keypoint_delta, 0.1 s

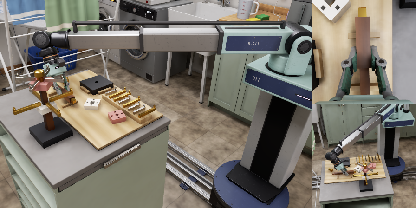R -357 587 989, 33 88 -34, -72 0 -69, 23. Base. Camera 635, 2 53 85, 100 -4 0

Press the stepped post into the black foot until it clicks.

R533448495440524529473524561
